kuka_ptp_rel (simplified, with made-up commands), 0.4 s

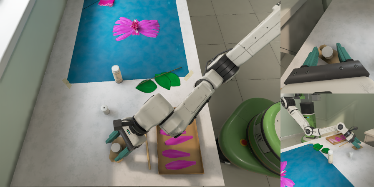R joints -68 38 -26 73 1 -59 -161, 504 735 30, 18 76 -63, 97 -23 0, 60. Torso joints 308. Camera 337 729 651, 36 -30 -88, -71 -70 -5

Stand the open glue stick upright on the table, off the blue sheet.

PTP_REL {A1 2.63, A2 -2.39, A3 0.75, A4 15.42, A5 -0.90, A6 -13.17, A7 -0.56}
